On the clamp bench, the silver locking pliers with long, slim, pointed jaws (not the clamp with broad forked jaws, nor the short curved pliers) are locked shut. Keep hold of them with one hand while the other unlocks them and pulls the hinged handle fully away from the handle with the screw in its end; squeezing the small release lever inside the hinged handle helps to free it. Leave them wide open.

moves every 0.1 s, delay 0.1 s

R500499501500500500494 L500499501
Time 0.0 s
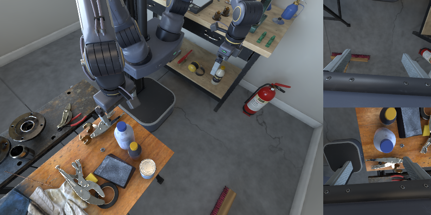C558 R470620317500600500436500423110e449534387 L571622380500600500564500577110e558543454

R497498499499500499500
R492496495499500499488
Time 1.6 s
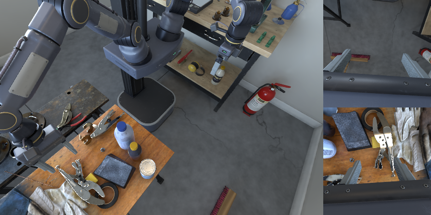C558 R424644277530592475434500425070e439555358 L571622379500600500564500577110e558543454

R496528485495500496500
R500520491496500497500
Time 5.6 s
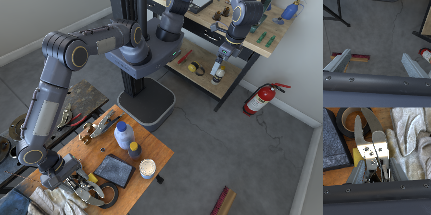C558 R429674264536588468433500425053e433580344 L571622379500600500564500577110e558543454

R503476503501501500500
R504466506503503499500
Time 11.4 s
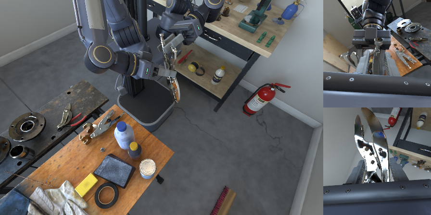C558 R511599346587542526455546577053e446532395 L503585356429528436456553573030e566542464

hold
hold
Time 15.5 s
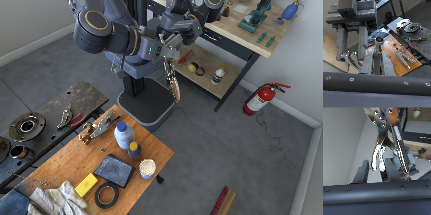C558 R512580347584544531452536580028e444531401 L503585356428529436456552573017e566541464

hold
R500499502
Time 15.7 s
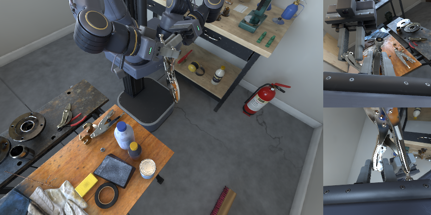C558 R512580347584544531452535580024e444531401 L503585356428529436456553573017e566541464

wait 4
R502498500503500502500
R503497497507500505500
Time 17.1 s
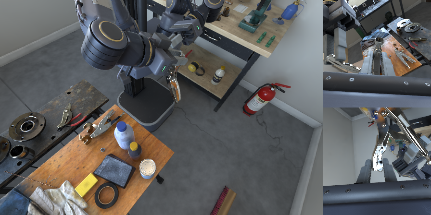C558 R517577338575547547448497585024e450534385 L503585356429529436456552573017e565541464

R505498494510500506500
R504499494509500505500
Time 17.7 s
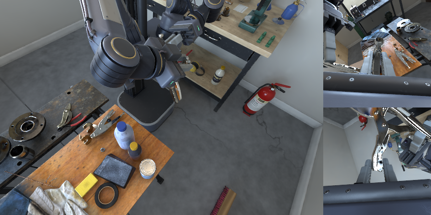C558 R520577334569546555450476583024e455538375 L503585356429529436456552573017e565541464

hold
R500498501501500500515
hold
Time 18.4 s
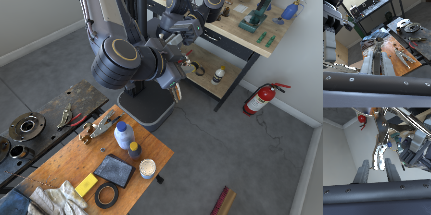C558 R520576334569546556450475583039e455538375 L503585356428529436456552573017e566541464

R498498501
R494496498
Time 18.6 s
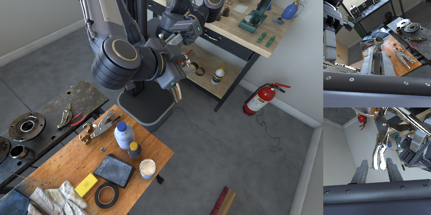C558 R520576334569546556450475583039e455538375 L503585356428529436456552573017e566541464

R490495496498500499500
R486495496496500498500
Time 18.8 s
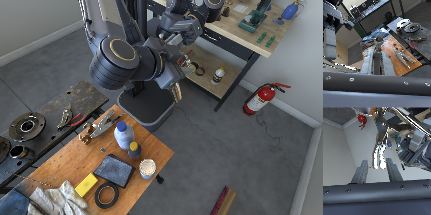C558 R519576333569546556450475583039e455539374 L503585356428529436456552573017e566541464

R485500501494500496497
R487508508490500494500
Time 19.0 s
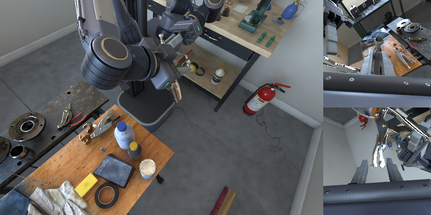C558 R516575331570546555449478583039e454538375 L503585356428529436456552573017e566541464

R488514514486500493500
R488517517484500492500
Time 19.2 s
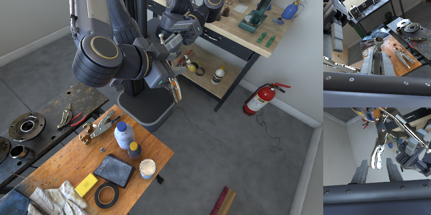C558 R513577333572546552449486585039e452537378 L503585356428529436456552573017e566541464

R488517517485500491497
R489517516485500491500
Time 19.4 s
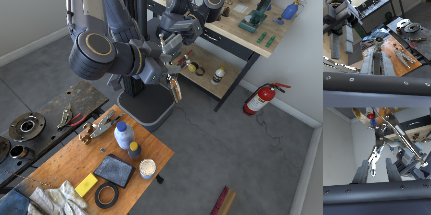C558 R511581336575547546448500586036e450535384 L503585356428529436456552573017e566541464

R489516516485500492500
R489516516485500492500
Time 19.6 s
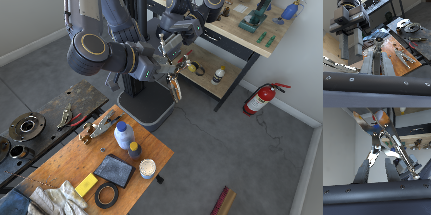C558 R508585339579546540449513585033e448533389 L503585356428529436456552573017e566541464

R488516517484500491500
R489515516485500492500
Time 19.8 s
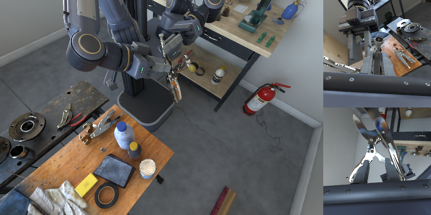C558 R506588342582545535450526583033e446532394 L503585356428529436456552573017e566541464

R491513514487500493497
R493509511491500495500
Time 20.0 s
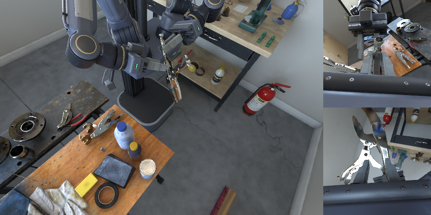C558 R503592346585543530453539579033e445531398 L503585356428529436456552573017e566541464

R495505507495500497500
hold
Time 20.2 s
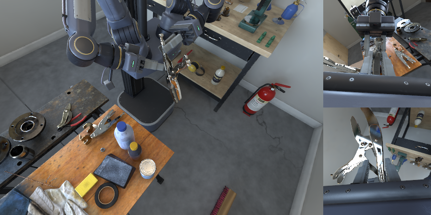C558 R502594348587541526455546576030e445531400 L503585356428529436456552573017e566541464

R500500502
hold
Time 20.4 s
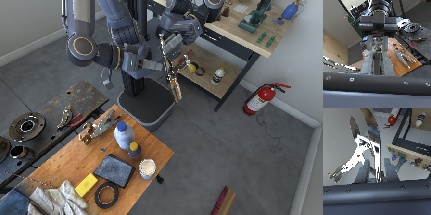C558 R501595348588541526456548576030e445531401 L503585356428529436456552573017e566541464

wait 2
R500499502499500500500
hold
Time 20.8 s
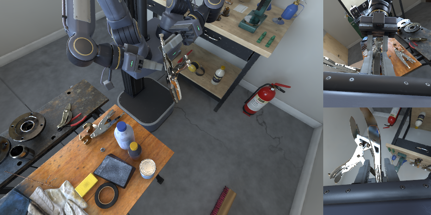C558 R501595348588541526455548576030e445531401 L503585356428529436456552573017e566541464

hold
hold
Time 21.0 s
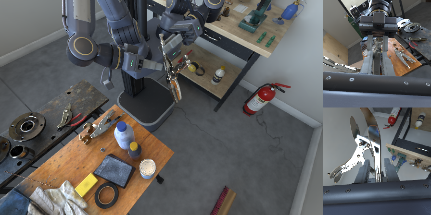C558 R501595348588541525455549575030e445531401 L503585356428529436456552573017e566541464

R503501502
R506503503500499500500
R509505504
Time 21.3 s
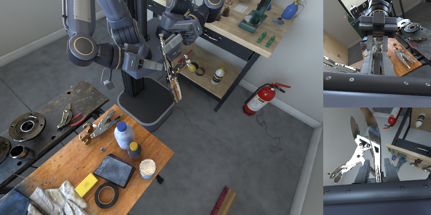C558 R502595348588541525455548575030e445531401 L503585356428529436456552573017e566541464

R512505505
R513505506499500500500
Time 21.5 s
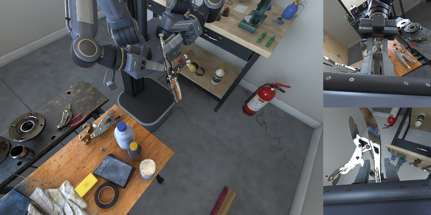C558 R504597349587541526455548575030e445531400 L503585356428529436456552573017e566541464

R511505505
R509504504
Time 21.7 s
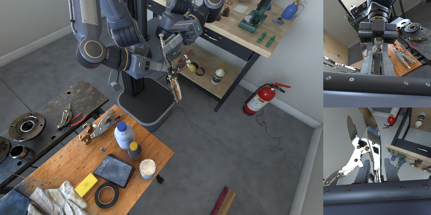C558 R507598350587541526455549575030e445531400 L503585356428529436456552573017e566541464

R507503504
hold
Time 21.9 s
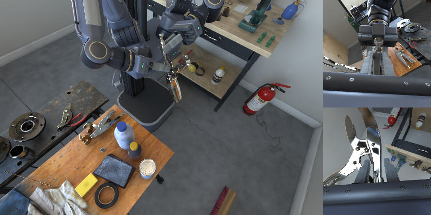C558 R509599350587541526455549574030e445531399 L503585356428529436456552573017e566541464

hold
R500499501500500500470
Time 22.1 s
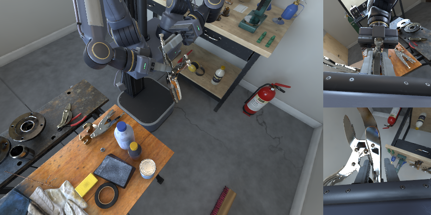C558 R510600351587541526455549574030e445531399 L503585356428529436456552573017e566541464

hold
hold
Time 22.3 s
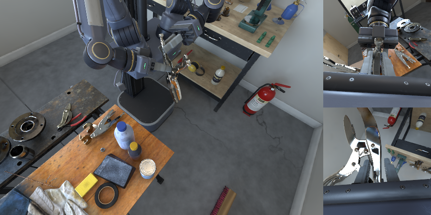C558 R510600351587541526455549574030e445531399 L503585356428529436456552573017e566541464

hold
hold
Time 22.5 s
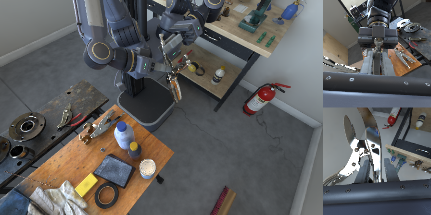C558 R510600351587541526455549575030e445531399 L503585356428529436456552573017e566541464

hold
hold
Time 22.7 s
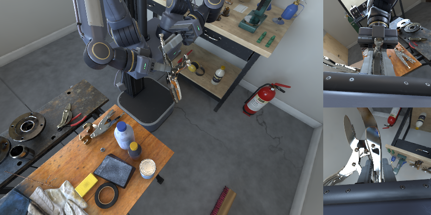C558 R510600351587541526455549575022e445531399 L503585356428529436456552573017e566541464

hold
L500498502499500500514
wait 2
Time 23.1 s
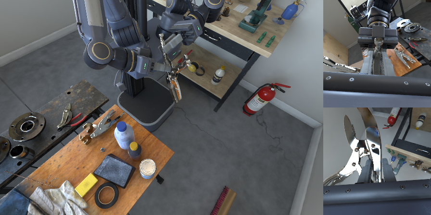C558 R510600351587541526454549575022e445531399 L503585356428529436456552573018e566541464

hold
hold
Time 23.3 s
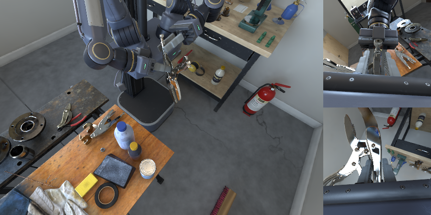C558 R510600351587542526454548575022e445531399 L503585356428528436456553573031e566541464

L500500501
L502499503
L506497507
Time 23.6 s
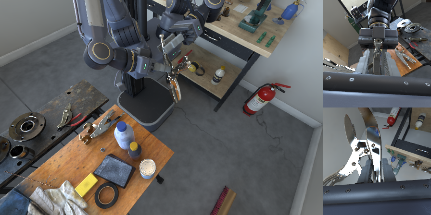C558 R510600351587542526454548575022e445531399 L503585356428528436456553573031e566542464

R497498500498499500500 L511495512500500500513
R493500496497498500500 L517493516
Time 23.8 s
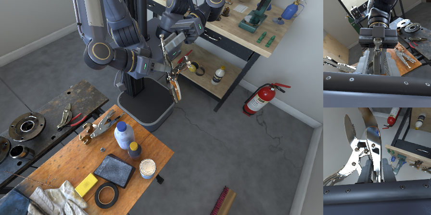C558 R510600351587542527454549574022e445531399 L505584357428528436456553573031e566541465

R487503489494496501500 L520492519500500500528
R479505482490494503500 L521491520
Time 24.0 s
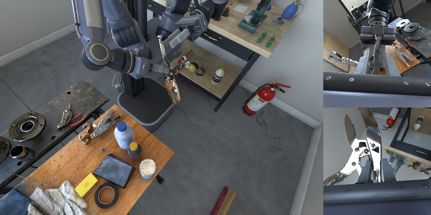C558 R508600349586543527452550572022e445531398 L509582361429528436456553573032e567540469

R473506476488492504500 L521491520500500499532
R469508471486491504500 L522491520
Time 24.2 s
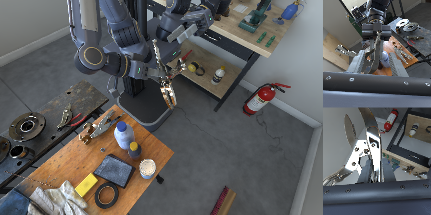C558 R502602344583548528447555565022e446532395 L513581365429528436456553572060e567539475

R468508470485490504500 L518493517
R468508470485490505500 L512494513
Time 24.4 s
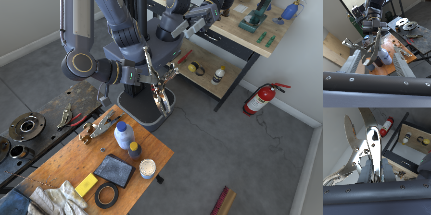C558 R495604337580554528441559555022e447533390 L518579369429529436456553572070e567537480

R468508470486491505500 L506496509
R467507469485490504500 L503498505
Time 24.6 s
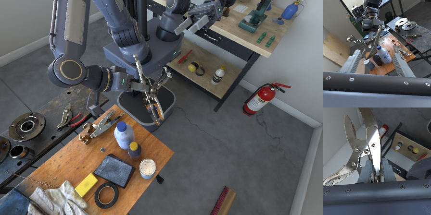C558 R488606330575560528434562543022e448535384 L520578371429529436456553572070e566537483

R468507469485490504500
R468508469485491505500
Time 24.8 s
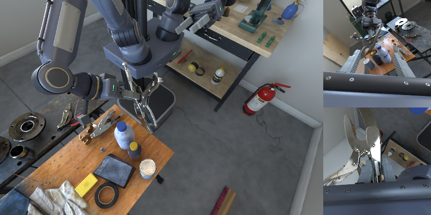C558 R481608322571565527430564530022e449537379 L521578372429529436456553572070e566536484

R467508469485491505500
R467508470485490504500
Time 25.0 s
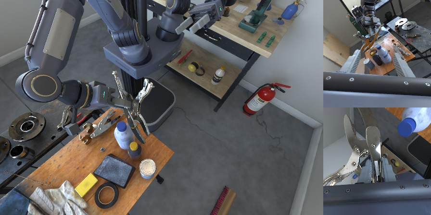C558 R474611315566571524425564518022e449540374 L521578372429529436456553573070e566536484

R468509470485490504500
R468510468485490505500
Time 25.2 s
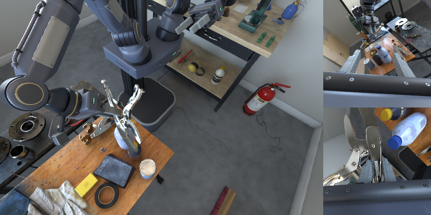C558 R467613308562575521422563505022e449543369 L521578372429529436456553573070e566536484

R469511469485491505500
R468512469485491505500
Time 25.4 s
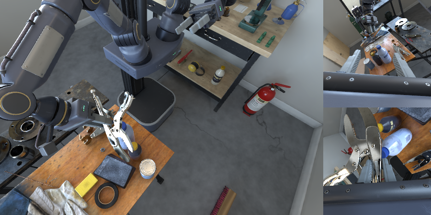C558 R460615300558580517420559492022e448547364 L521578372429529436456553573070e566536484

R468514469485490504500
R470516470485490504500
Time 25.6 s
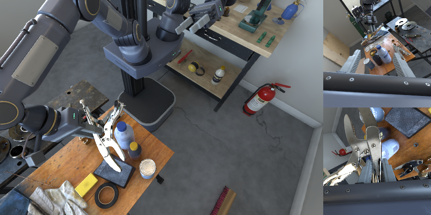C558 R453619293553584512419555480022e447551360 L521578372429529436456553573070e566536484

R472518471485491505500
R472520471485491505500
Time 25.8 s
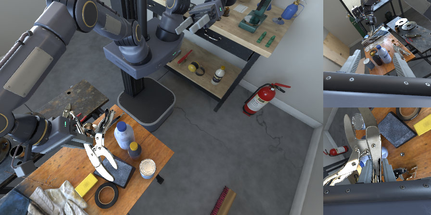C558 R446623286550587507419549467022e445556355 L521578372429529436456553573070e566536484

R474523473485491504500
R475527474485490504500
